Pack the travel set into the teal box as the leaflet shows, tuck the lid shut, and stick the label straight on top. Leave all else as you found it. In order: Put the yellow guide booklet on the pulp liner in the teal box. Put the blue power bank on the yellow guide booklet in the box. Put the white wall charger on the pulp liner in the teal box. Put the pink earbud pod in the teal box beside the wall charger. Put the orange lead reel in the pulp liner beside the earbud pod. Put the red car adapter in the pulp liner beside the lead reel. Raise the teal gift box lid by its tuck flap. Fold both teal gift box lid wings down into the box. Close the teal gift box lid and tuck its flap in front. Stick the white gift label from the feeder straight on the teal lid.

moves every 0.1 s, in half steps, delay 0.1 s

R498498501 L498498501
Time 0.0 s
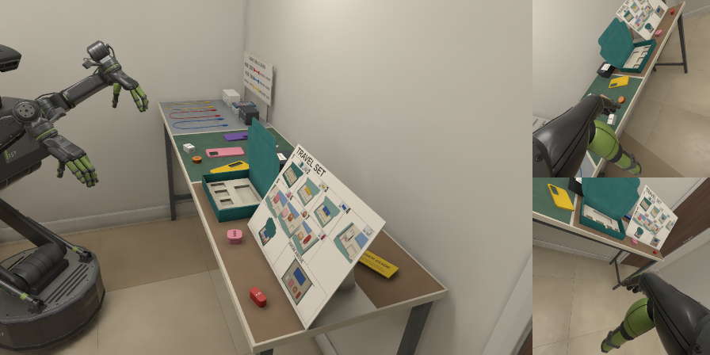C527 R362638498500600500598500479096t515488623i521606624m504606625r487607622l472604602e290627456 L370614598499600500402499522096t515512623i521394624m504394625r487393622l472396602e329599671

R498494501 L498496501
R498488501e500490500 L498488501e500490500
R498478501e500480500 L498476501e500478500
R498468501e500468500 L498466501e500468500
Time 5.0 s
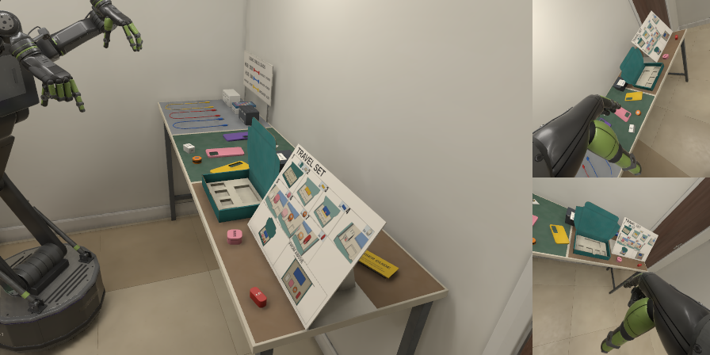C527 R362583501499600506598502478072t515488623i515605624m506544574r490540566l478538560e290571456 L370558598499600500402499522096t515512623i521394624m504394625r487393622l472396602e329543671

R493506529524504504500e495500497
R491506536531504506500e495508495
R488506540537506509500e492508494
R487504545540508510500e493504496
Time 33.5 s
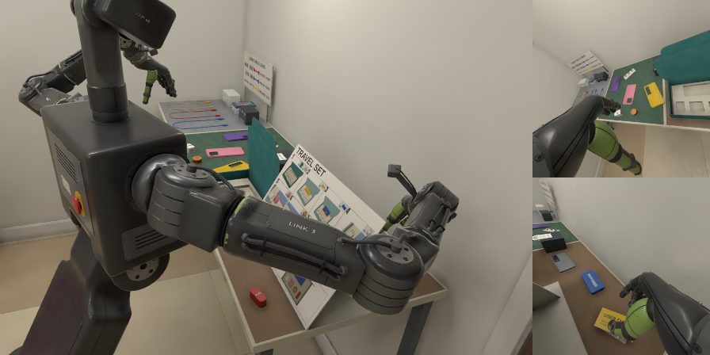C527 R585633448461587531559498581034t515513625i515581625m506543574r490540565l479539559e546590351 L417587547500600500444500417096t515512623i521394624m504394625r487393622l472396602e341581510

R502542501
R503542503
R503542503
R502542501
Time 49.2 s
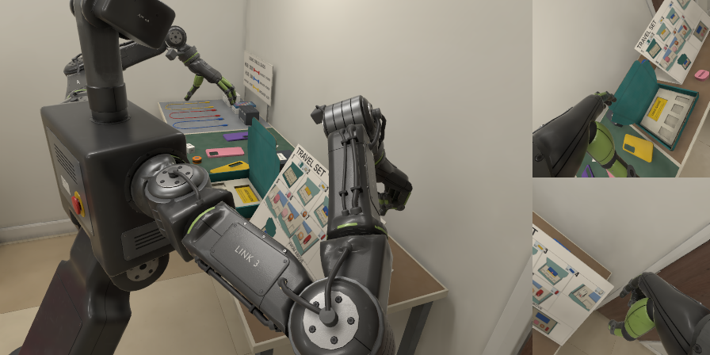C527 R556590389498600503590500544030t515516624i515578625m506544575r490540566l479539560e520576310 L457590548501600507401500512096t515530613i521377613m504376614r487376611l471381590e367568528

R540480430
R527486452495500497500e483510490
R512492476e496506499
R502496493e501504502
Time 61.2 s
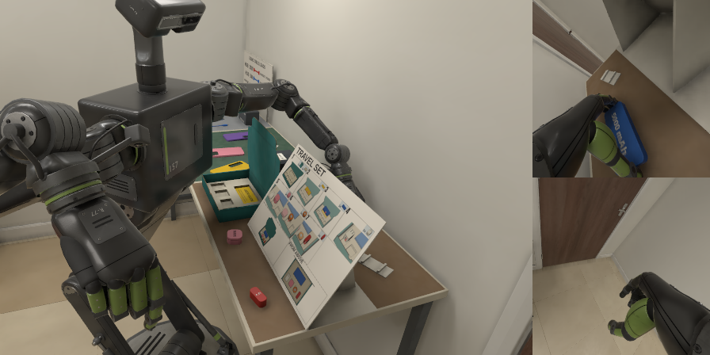C527 R465586329500600499579500439030t515516624i515578625m506544575r490540566l479539560e381578340 L570667495506600502469500595096t515519619i521386619m504385619r487386618l472391598e517585568

Lt499488503i500509504m500504502l500502502
Lt499487503
hold
hold
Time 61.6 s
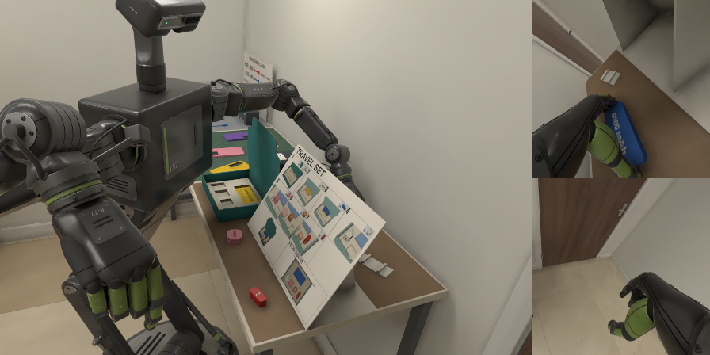C527 R465586329500600499579500439030t515516624i515578625m506544575r490540566l479539560e381578340 L570667495507600502469500595096t515517619i521386619m504386620r487387618l472392600e517585568

L497486505500494500500i500509503
L496478507500486500500r501503501
L495482512500472500500
L492490519500458500500
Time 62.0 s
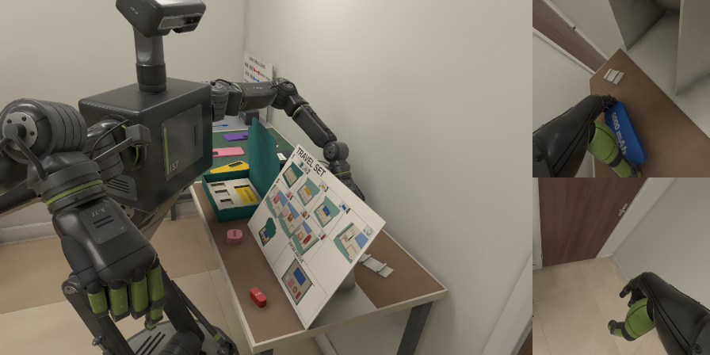C527 R465586329500600499579500439030t515516624i515578625m506544575r490540566l479539560e381578340 L570664497506600503458500591096t515517620i521386619m504386620r488387618l472393600e514584570

L491494521500450500500t498489503i500510504r500504501
L491496521500446500500
L493496520499446498500
L493496522499446498500
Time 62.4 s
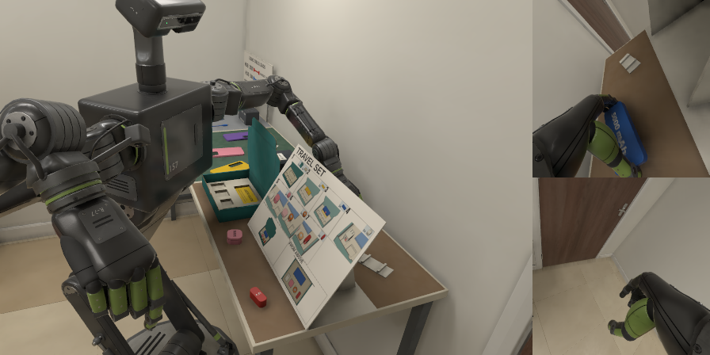C527 R465586329500600499579500439030t515516624i515578625m506544575r490540566l479539560e381578340 L568664501505600506426499568096t515517620i521386619m504386620r487387618l472393600e510584573

L493498522500446500500
L493498522500446500500
L493496522499446498500e504496499
L493496522499448498500
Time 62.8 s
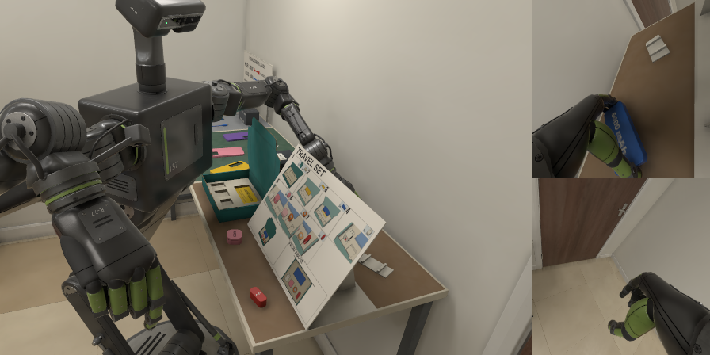C527 R465586329500600499579500439030t515516624i515578625m506544575r490540566l479539560e381578340 L567664506503600507407500537096t515517620i521386619m504386620r487387618l472393600e509585574

L494498518500454500500
L494504516500462500500
L496512509500476500500
L497516505500490500500t497489502
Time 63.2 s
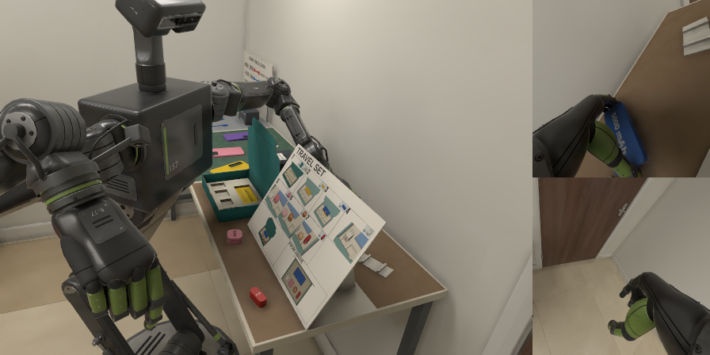C527 R465586329500600499579500439030t515516624i515578625m506544575r490540566l479539560e381578340 L566665510501600507400501505096t515517620i521386619m504386620r487387618l472393600e512585572

L499510502
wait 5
Lt499490503i500511504r500505502
L500498500
hold
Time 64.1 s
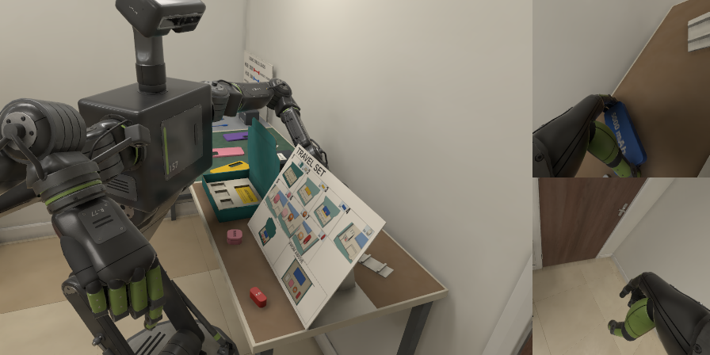C527 R465586329500600499579500439030t515516624i515578625m506544575r490540566l479539560e381578340 L566667510501600507400501504096t514518619i521387620m504386620r487387618l472393600e512586572

Lm501502500
hold
Lt499492502i499507502m500501500r500504501
Lt500497501i500502501r500501501
Lt500501499i500499499m500499499r500499499l500499499
Lt498503498i500497498m500497498r500497498l500497498
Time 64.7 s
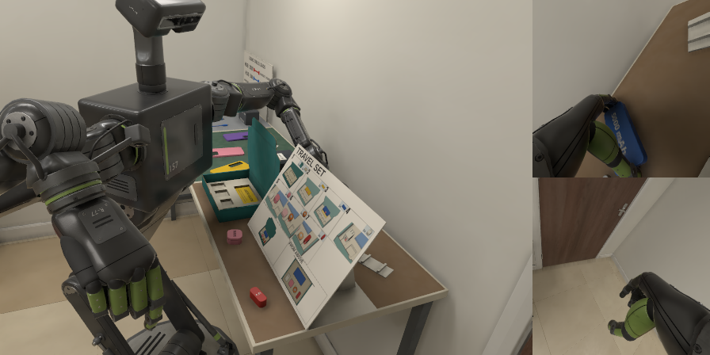C527 R465586329500600499579500439030t515516624i515578625m506544575r490540566l479539560e381578340 L566667510501600507400500504096t515518619i521385619m504386620r487386618l472393600e512586572

Lt499505497i500495496m500495496r500496497l500495496
Lt501508495i500494495m500493496r500492495l500491493
Lt500506496i500496497m500496498r500494496l500492493
Lt501504497m500498499
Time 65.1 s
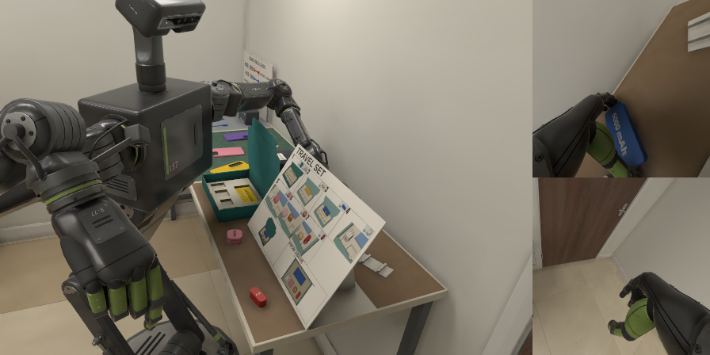C527 R465586329500600499579500439030t515516624i515578625m506544575r490540566l479539560e381578340 L566667510501600507400501504096t514526615i521380614m504379616r487379613l472385594e512586572

Lt501501499
hold
L498496501
L498478501
L500460500500502500500t502498502i500504504m500505504r500506504l500506505
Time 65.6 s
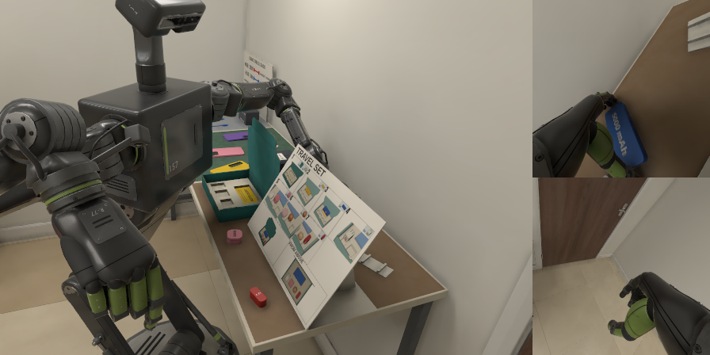C527 R465586329500600499579500439030t515516624i515578625m506544575r490540566l479539560e381578340 L566666510501600507400500504096t513527614i521379614m504379616r487378612l471381591e512585572

L501462502498514501500t502488508i500511508m500511508r500512508l500511509
L499472502499530502500i500512508m500511508l500511509
L499480502499544502500m500510506r500510506l500507506
L499484504498554501500t500494502i500507503r500505503l501505503
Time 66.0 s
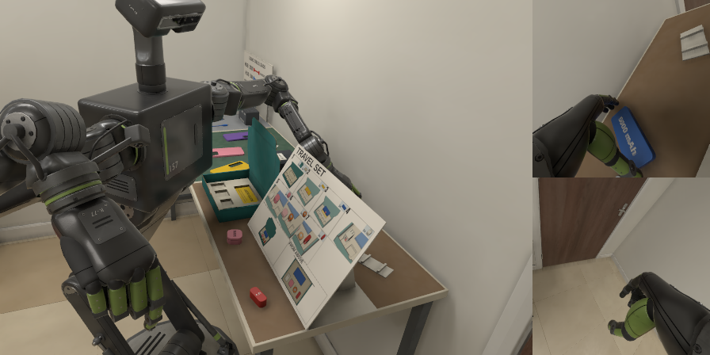C527 R465586329500600499579500439030t515516624i515578625m506544575r490540566l479539560e381578340 L566659510501600507402499520096t515517621i521389622m504389623r487389619l471392600e507583576

L499488504497560503500t500493502i500503501m500500499
L499490504497560503500t500489503i500505501m500500499l500501501
L501488504498558501500t500499500i499500500m500501500
L501488504498556501500t500495501i500502501m500504502
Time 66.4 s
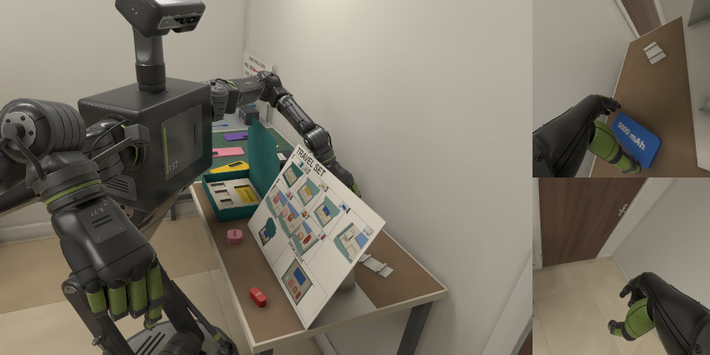C527 R465586329500600499579500439030t515516624i515578625m506544575r490540566l479539560e381578340 L566657510501600504420499560096t515507624i521396624m504392624r487393622l472395602e502581579

L501490504498556501500t500504499i500500501m500503501r500502500l500502501
L499490504498556501500t500504499i500500501m500500501r500501500l501500500
L499490502499558502500i500499500m500499500
L501490502497560503500r500499500l500499499
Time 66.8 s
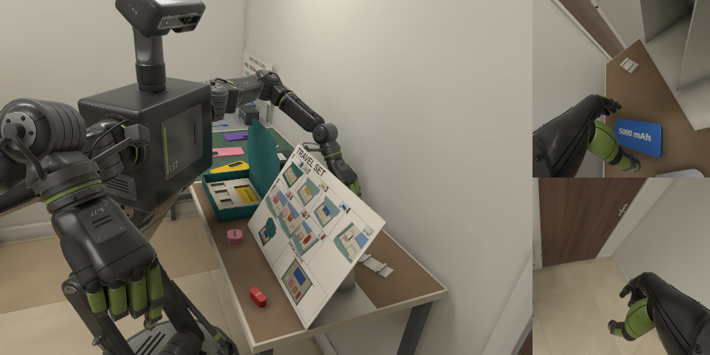C527 R465586329500600499579500439030t515516624i515578625m506544575r490540566l479539560e381578340 L566654511502600502451500587096t515510623i521395624m504394625r487394622l472396602e503581579

L501490502497558503500
L498490501497552503500
L498492501498544501500
L499494502500532500500
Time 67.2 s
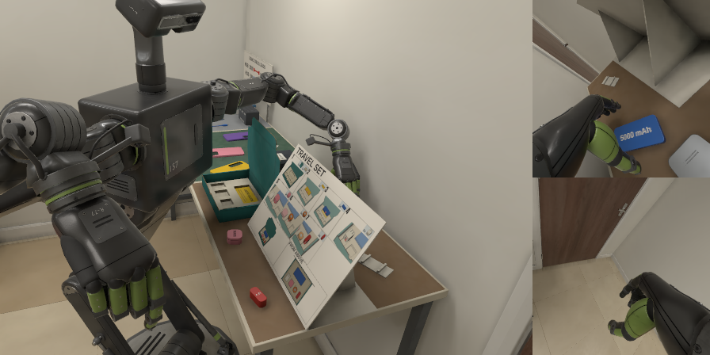C527 R465586329500600499579500439030t515516624i515578625m506544575r490540566l479539560e381578340 L566652511500600498491502600096t515512623i521395624m504394625r487393622l473399604e508582575

L498496501500518500500e516498490
L498498501
hold
hold
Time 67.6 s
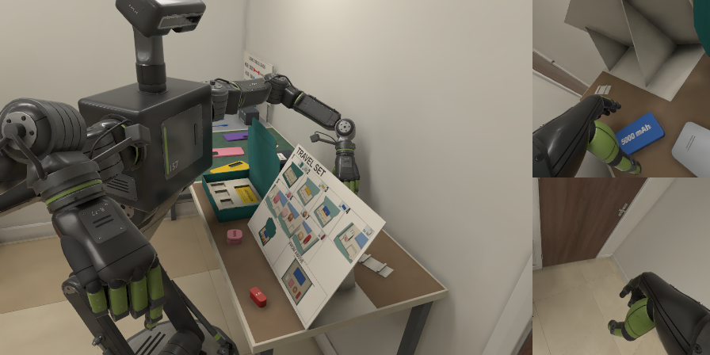C527 R465586329500600499579500439030t515516624i515578625m506544575r490540566l479539560e381578340 L566652511500600498502502600096t515512623i521395624m504394625r487393622l473399604e510582574

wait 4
Li499500500m500508500r500502500
Li497500500m500531494r500525500l500506503
Li495500499m501553473r501555483l503535503
Lm502549456r502559458l506560482
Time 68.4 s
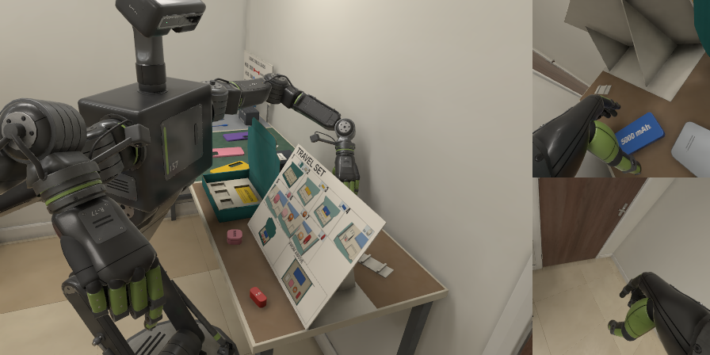C527 R465586329500600499579500439030t515516624i515578625m506544575r490540566l479539560e381578340 L566652511500600498502502600086t515512623i518395624m506427618r487422620l473410609e510582574

Lm500529458r503538447l506552456
Li498499500m500510479r501513462l502525454
Lm501502493r501502484l501504476
Lm501501496r500500495l500499492
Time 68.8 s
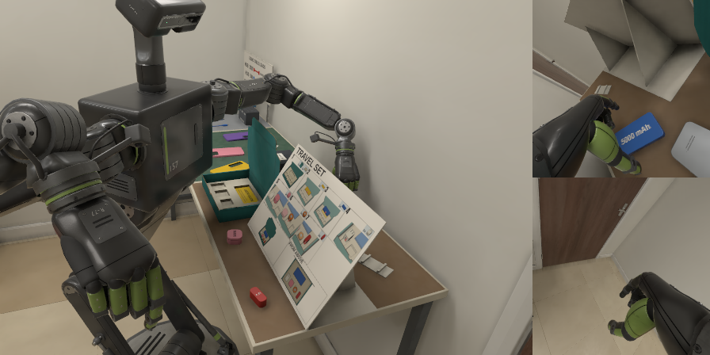C527 R465586329500600499579500439030t515516624i515578625m506544575r490540566l479539560e381578340 L566652511500600498502502600072t515512623i516394624m505456578r490460569l478462564e510582574

Ll500499497
Ll500499497
hold
hold
Ll501500500
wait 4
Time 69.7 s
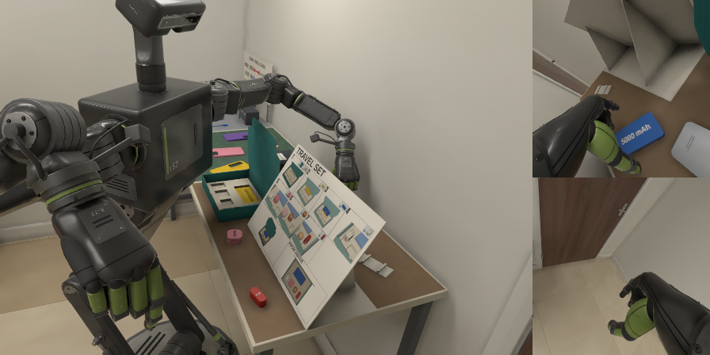C527 R465586329500600499579500439030t515516624i515578625m506544575r490540566l479539560e381578340 L566652511500600498502502600071t515512623i515395624m506457575r490460566l479461560e510582574

hold
L500502500t500489502i500509502
L500506500i500511502
L498510501t500491501i500507501
L498510501500502500500t500495500i500504500
L498508501t500496500i500503500
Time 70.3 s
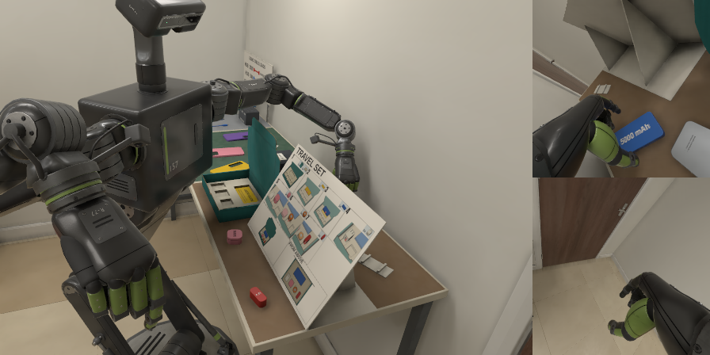C527 R465586329500600499579500439030t515516624i515578625m506544575r490540566l479539560e381578340 L566654511500600498502502600055t515501625i516405626m506457575r490460566l479461560e510582574

L498508501i500504500
L498510501t500495500i500503500m500500499l500500499
L500510500t500499500i500501500m499500500l500500499
L500510500t500494500i500505500m500500499
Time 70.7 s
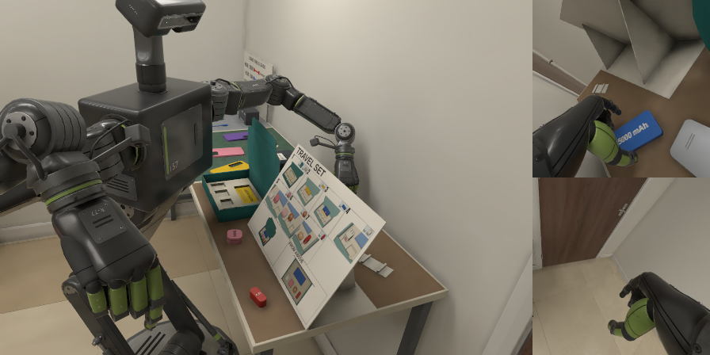C527 R465586329500600499579500439030t515516624i515578625m506544575r490540566l479539560e381578340 L566656511500600498503502600049t515496625i516409626m506457574r490460566l479461559e511583573

L498510499500502500500t500501500i500499500m500500501l500500501
L498514499t500495500i500503500m500500499l501500500
L498520501t500502500i500499500m500500501
L499526502
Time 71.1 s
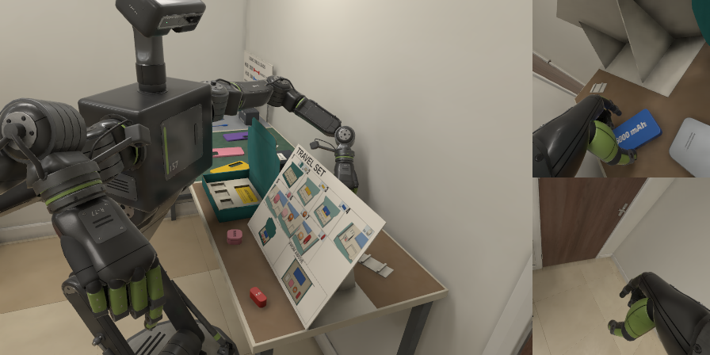C527 R465586329500600499579500439030t515516624i515578625m506544575r490540566l479539560e381578340 L566659511500600498504502600046t515495625i516410626m506457574r490460566l479461560e512584572

L501528502500500500500
L500518500i499500500
hold
L498498501m500500499
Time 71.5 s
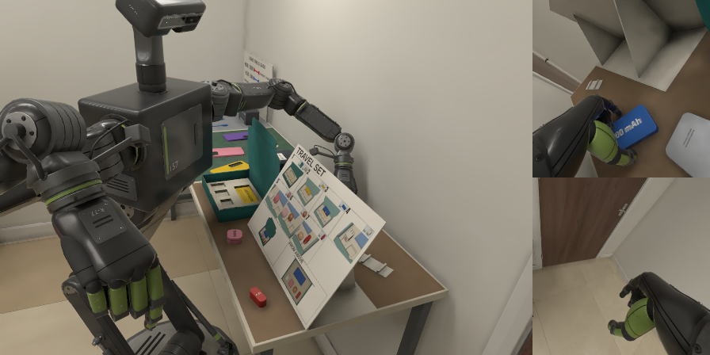C527 R465586329500600499579500439030t515516624i515578625m506544575r490540566l479539560e381578340 L566664511500600498504502600047t515496625i515410626m506457575r490460566l479461559e513585571

Lt500495500i500504500
Lt499489500i500510500
hold
Lt500499500i500500499
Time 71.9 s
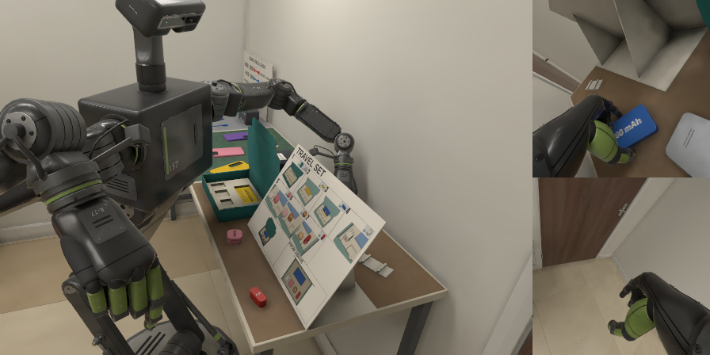C527 R465586329500600499579500439030t515516624i515578625m506544575r490540566l479539560e381578340 L566664511500600498504502600037t515489625i515417626m506457574r490460566l479461559e513585571

Lt501496500i501504500m500500499r500500499l500500499
Lt501489499i501511499m500500497r500500497l500500497
Lt501482497i501517498
Lt501483498m500500497r500500497
Lt501481497i502518497m500500497r500500497l501499498
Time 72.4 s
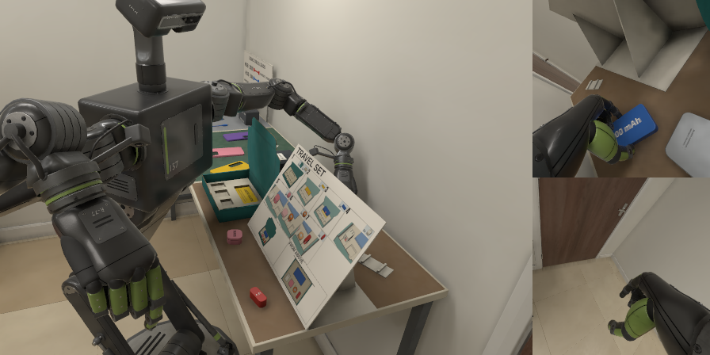C527 R465586329500600499579500439030t515516624i515578625m506544575r490540566l479539560e381578340 L566665511500600498504502600034t515487624i515419625m506457571r490460563l479461556e513585571

Lm500500497l501499498
Lm500500497r500500497l501499498
L498494501m500500497r500499497l500500498
L498480501
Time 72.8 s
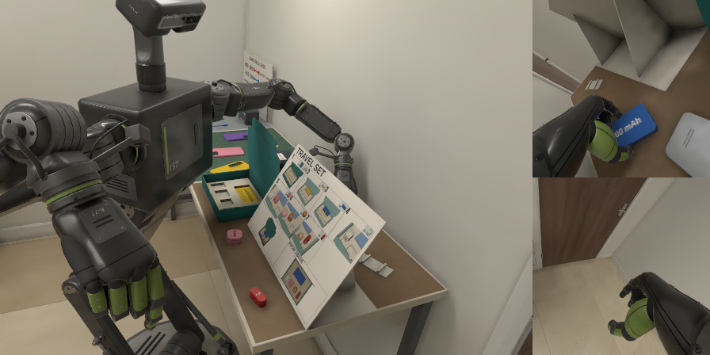C527 R465586329500600499579500439030t515516624i515578625m506544575r490540566l479539560e381578340 L566665511500600498504502600034t515487624i515419625m506456568r490460560l479460554e513585571

L498464501m500500497r500499498l500500498
L498452501
L500442500
L500426500m500499498r500499499l500499499
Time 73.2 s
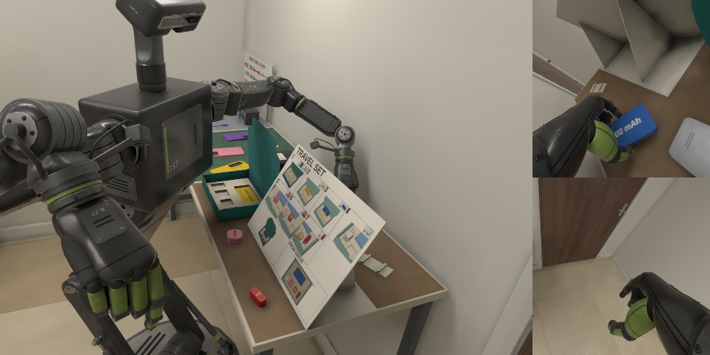C527 R465586329500600499579500439030t515516624i515578625m506544575r490540566l479539560e381578340 L566657511500600498504502600034t515486624i516419625m506456564r490459558l479460552e511584573

L498406499
L499392498
L499382498r499499499l500499499e494476508
L498378501e497476505
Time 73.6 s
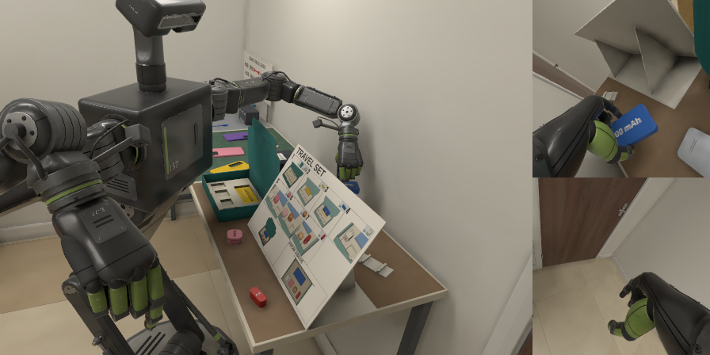C527 R465586329500600499579500439030t515516624i515578625m506544575r490540566l479539560e381578340 L566633511500600499504501600034t515486624i516419625m506455563r490458557l478459551e508578575

L500380500e501480498
L500380500499500502500e506482492
L499380498e513480488
L498390499e519478485
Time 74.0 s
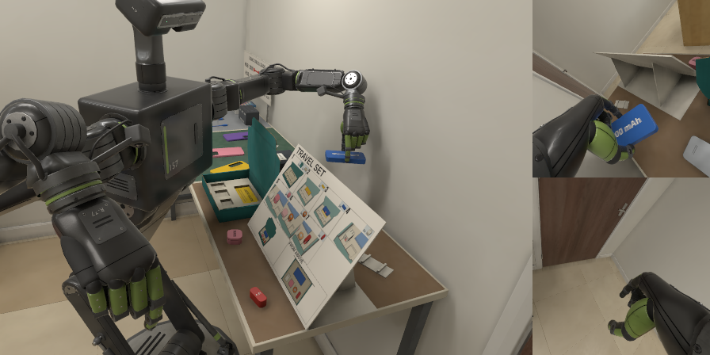C527 R465587329500600499579500439030t515516624i515578625m506544575r490540566l479539560e381578340 L566606511500600498504502600034t515486624i516419625m506455563r490458556l478458551e509574575

L499406496500498500500e517478485
L499442480500488500500
L498478459500476500500
L498494436500462500500
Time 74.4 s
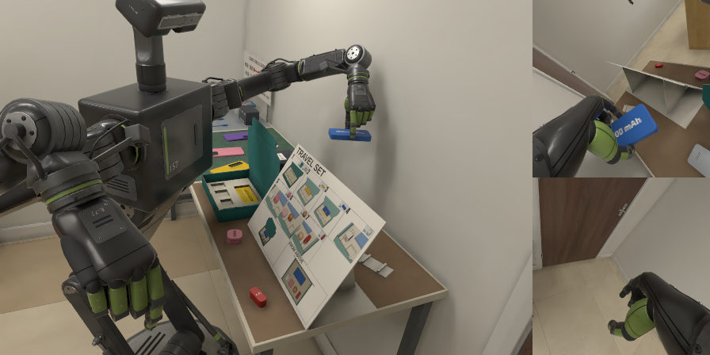C527 R465586329500600499579500439030t515516624i515578625m506544575r490540566l479539560e381578340 L566594506500600498495502600034t515486624i516419625m506455563r490458556l478458551e512571572

L499494418498452499500
L499492407498446499500
L498492403498444499500
L497490400497442497500
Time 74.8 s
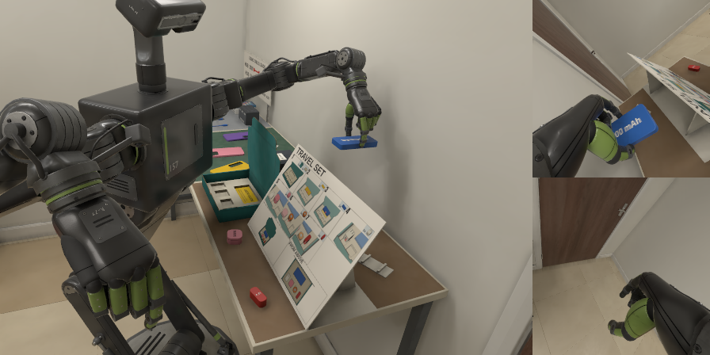C527 R465586329500600499579500439030t515516624i515578625m506544575r490540566l479539560e381578340 L566593490501600498462502592034t515486624i516419625m506455563r490458556l478458551e514570570

L497490402497442497500e541464450
L497492402498442499500
L496492404498442499500
L496492412498448499500
